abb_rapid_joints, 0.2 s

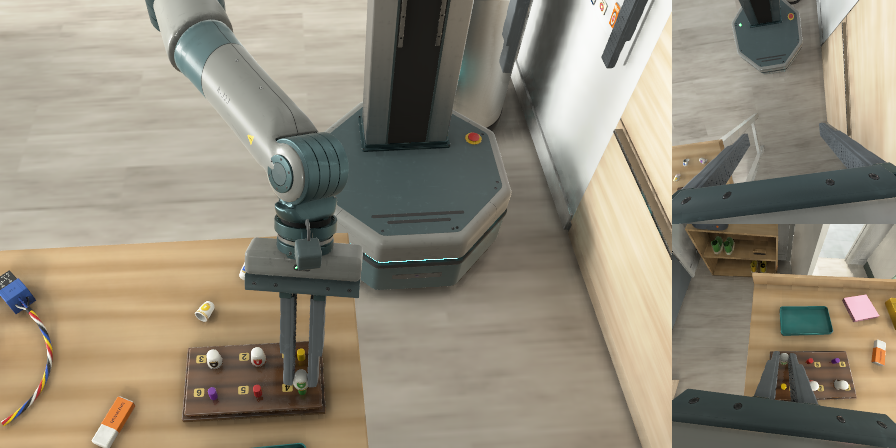R joints 87 32 -92 64 66 -62 -133, 894 -308 62, 53 -8 -85, -15 -99 0, 17. L joints 97 20 -71 100 101 -110 83, 556 52 249, 0 0 -100, 0 100 0, 128. Torso joints 633. Camera 1224 -287 797, -60 4 -80, 6 100 0
T_ROB_R: MoveAbsJ [87.2,31.8,-91.8,63.8,66.1,-62.3,-132.6], vmax, fine, tool0;
T_ROB_R: g_MoveTo 17.3;
T_ROB_L: MoveAbsJ [97.4,20.5,-71.3,100.0,100.9,-109.6,82.6], vmax, fine, tool0;
T_ROB_L: g_MoveTo 128.0;
Set_torso [633.2];

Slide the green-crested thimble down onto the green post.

T_ROB_R: MoveAbsJ [87.1,31.7,-91.8,63.7,66.3,-62.1,-133.1], vmax, fine, tool0;
T_ROB_R: g_MoveTo 0.2;
